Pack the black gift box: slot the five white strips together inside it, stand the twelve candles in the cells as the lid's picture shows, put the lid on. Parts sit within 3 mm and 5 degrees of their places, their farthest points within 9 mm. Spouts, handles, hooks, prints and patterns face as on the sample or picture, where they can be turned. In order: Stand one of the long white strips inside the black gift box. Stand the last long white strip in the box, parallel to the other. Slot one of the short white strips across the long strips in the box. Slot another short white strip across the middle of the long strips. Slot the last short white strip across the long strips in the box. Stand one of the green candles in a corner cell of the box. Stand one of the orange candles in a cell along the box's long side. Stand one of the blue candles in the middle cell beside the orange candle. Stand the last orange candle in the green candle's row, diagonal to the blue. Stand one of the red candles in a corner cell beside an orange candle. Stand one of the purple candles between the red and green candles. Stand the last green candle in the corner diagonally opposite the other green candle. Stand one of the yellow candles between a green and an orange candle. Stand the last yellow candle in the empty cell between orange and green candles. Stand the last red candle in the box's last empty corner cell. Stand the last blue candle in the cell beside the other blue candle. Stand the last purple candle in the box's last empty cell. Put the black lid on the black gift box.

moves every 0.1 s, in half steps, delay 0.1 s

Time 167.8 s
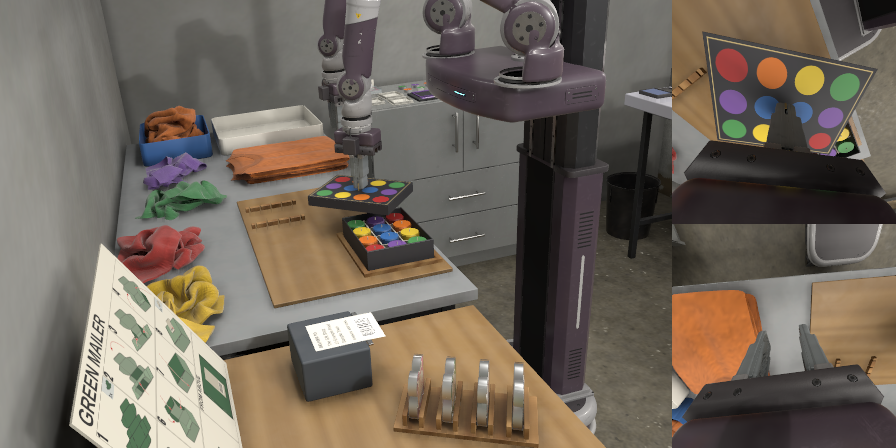C524 R490623690500600500536500407042e512500681 L503631592500600500587500450002e522507587

L527500433500562500500
L529502428498562501500
L532504423498562501500
L531508427499552498500
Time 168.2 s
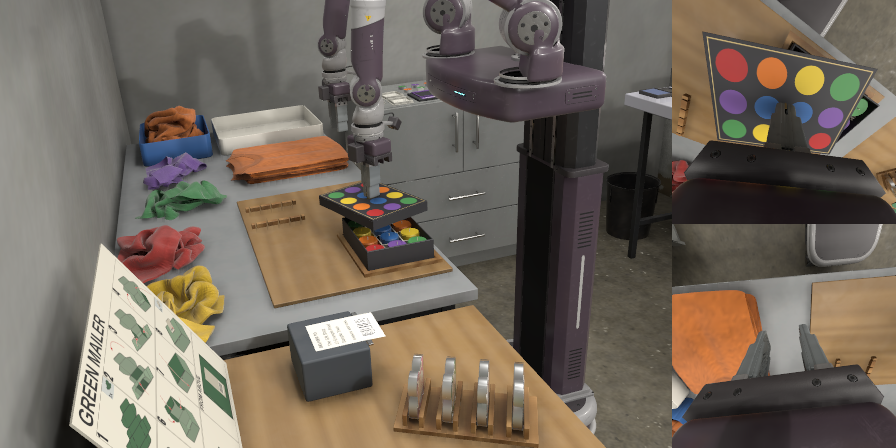C524 R490623690500600500536500407042e512500681 L509632577500600500554500416002e522506576

L525510440500536500500
L516508462502522499500
L505502483
Le525504498
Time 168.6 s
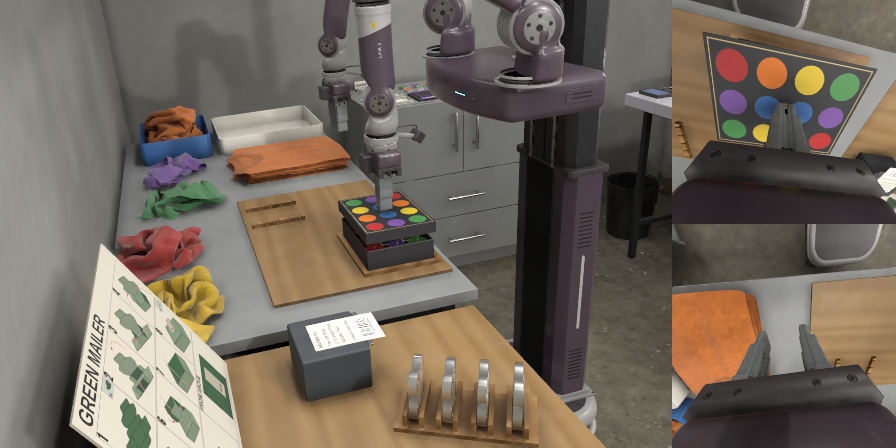C524 R490623690500600500536500407042e512500681 L514634565500600500527500404002e521507566

Le529504503
Le529504503
Le529504503
L504498499e529504503
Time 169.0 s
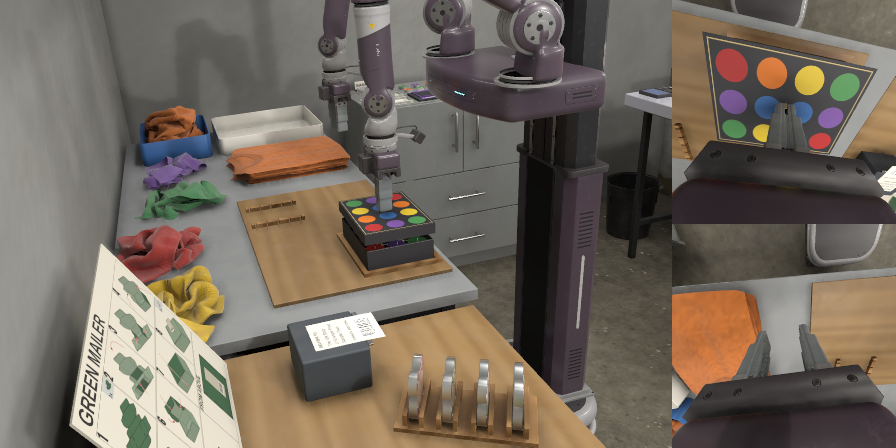C524 R490623690500600500536500407042e512500681 L514634565501600500527500404002e520507565

Le529504503
Le529504503
Le529504503
Le529504503
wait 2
L502510499
L502520499
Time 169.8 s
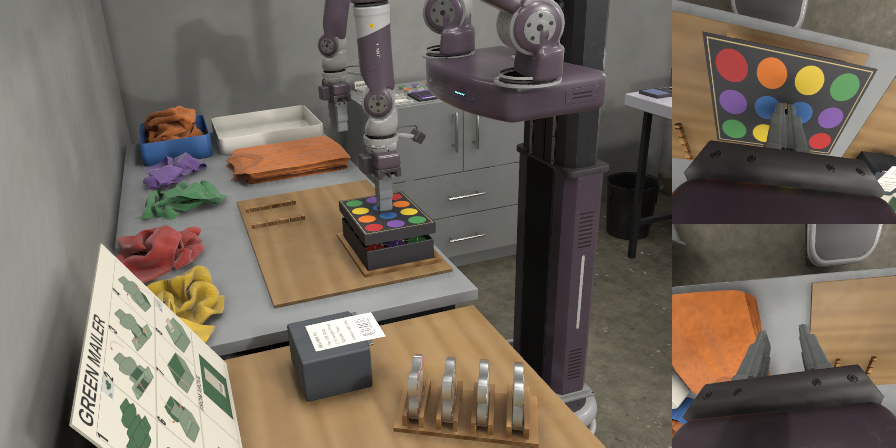C524 R490623690500600500536500407042e512500681 L514634565501600501527500404002e520507565

L502518499500500500500
L504512499
L502510499
L502510499
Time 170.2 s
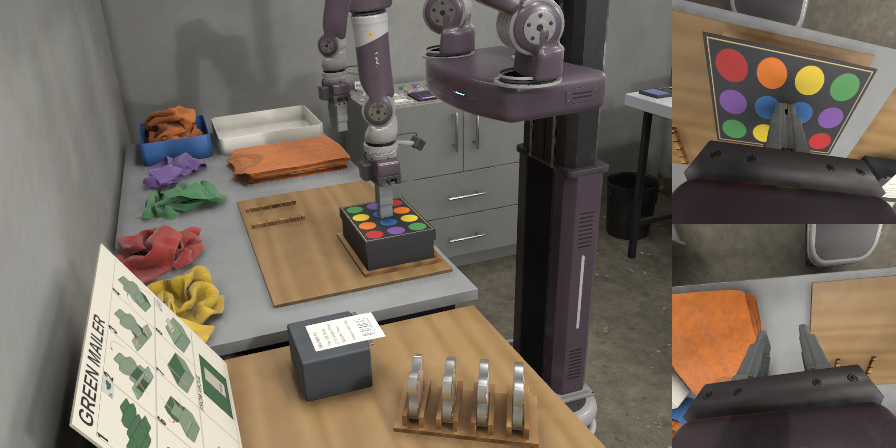C524 R490623690500600500536500407042e512500681 L514638565501600501527500404002e518511565

L502512499
L504516499
L504518499500500500500
L504516499
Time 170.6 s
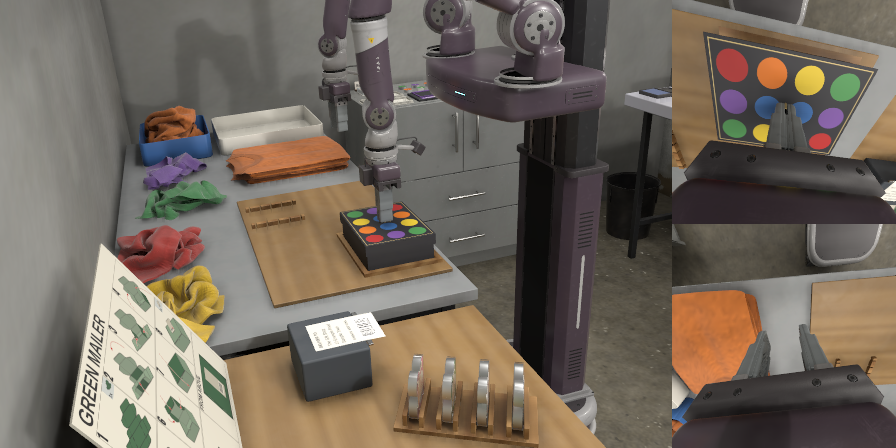C524 R490623690500600500536500407042e512500681 L514640565501600500527500404002e518513565

L503512501
L503508501
hold
hold
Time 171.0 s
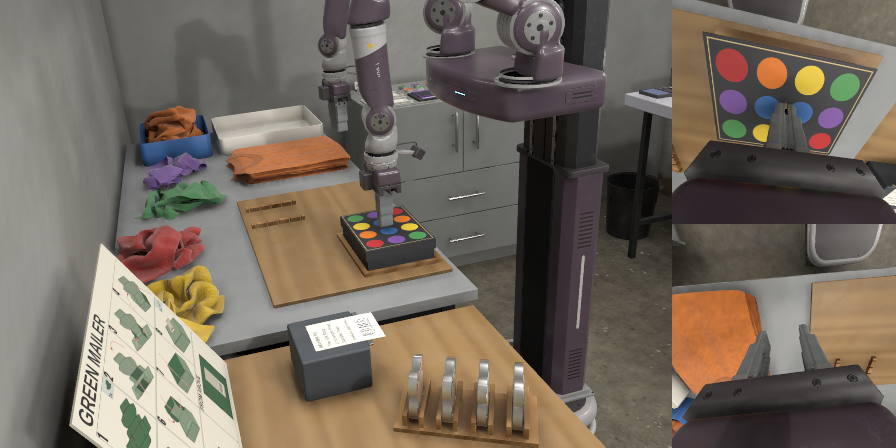C524 R490623690500600500536500407042e512500681 L514643565502600500527500404002e517515565

L502504499
L502500499
hold
hold
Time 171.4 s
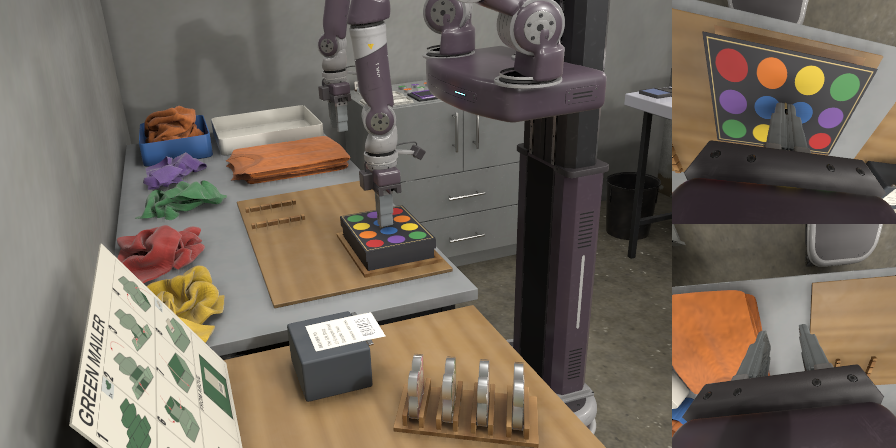C524 R490623690500600500536500407042e512500681 L514642565502600500527500404002e517515565

hold
L502500499500500500528
hold
hold
hold
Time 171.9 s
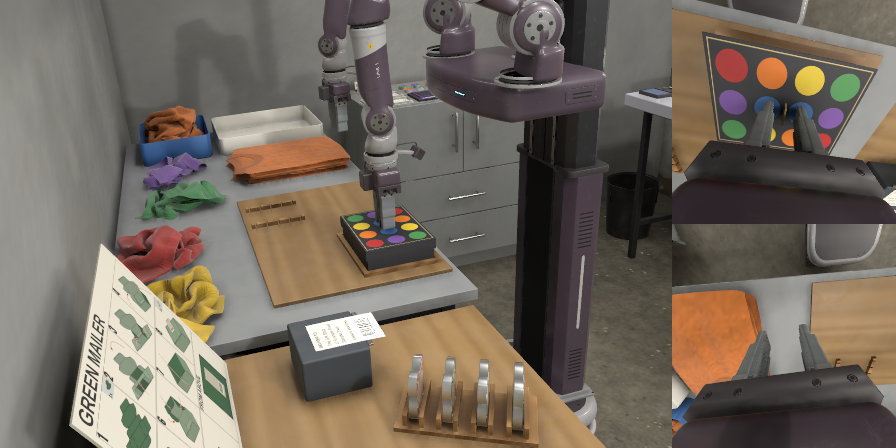C524 R490623690500600500536500407042e512500681 L514643565502600500527500404030e517516565

L504484499
L504462499
L506436500
Re498500501 L516414503e551420507
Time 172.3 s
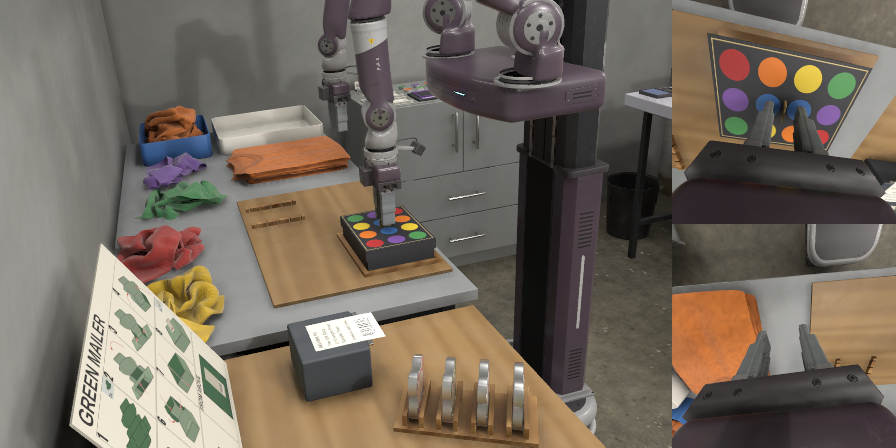C524 R490623690500600500536500407042e512500681 L514639565502600500527500404030e518512565

L530406506
L539404509
L541416509
L534436507
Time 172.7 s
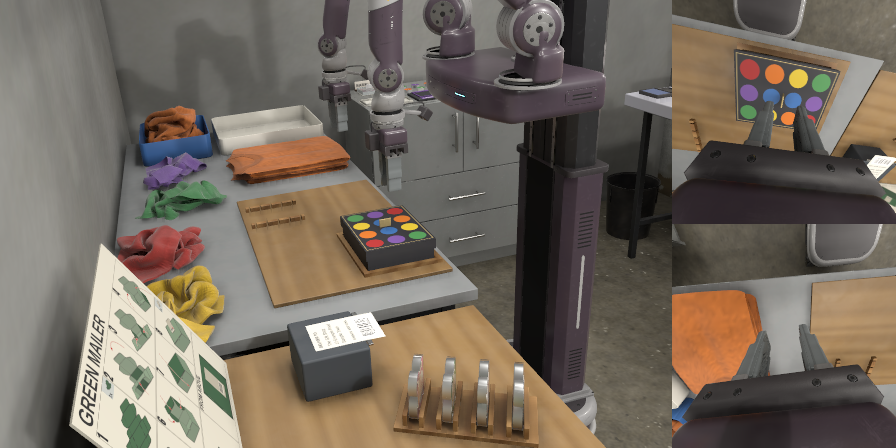C524 R490623690500600500536500407042e512500681 L519619566501600500527500404030e531493567

L523460505
hold
L504496501
hold
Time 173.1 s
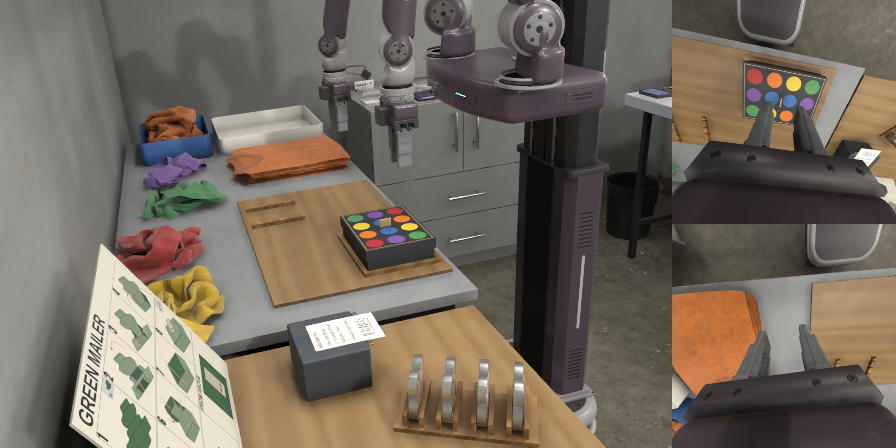C524 R490623690500600500536500407042e512500681 L524610567501600500527500404030e540485568

hold
hold
hold
hold
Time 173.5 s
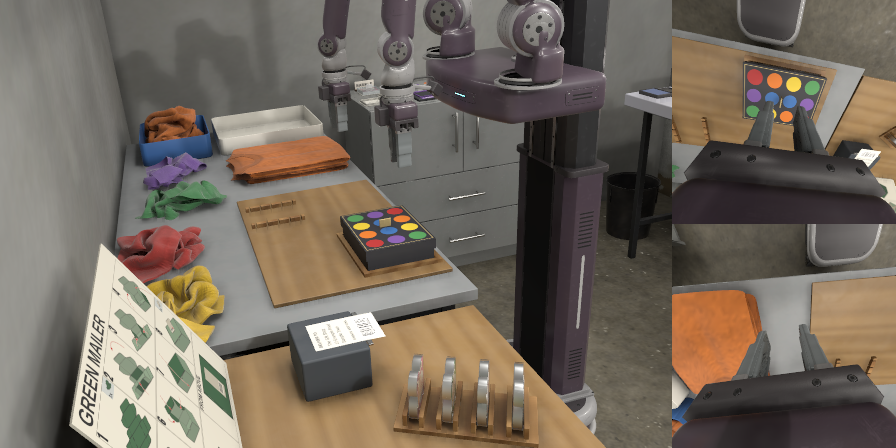C524 R490623690500600500536500407042e512500681 L524610567502600500527500404030e540485568

hold
hold
hold
hold
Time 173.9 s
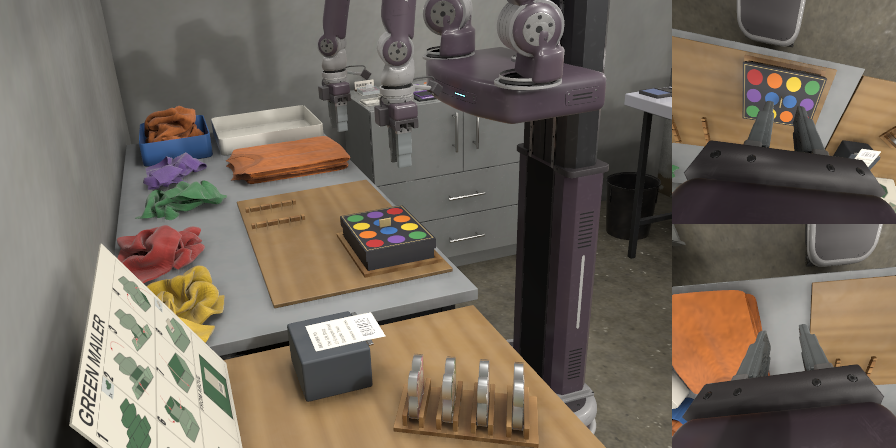C524 R490623690500600500536500407042e512500681 L524610567502600500527500404030e540485568

done
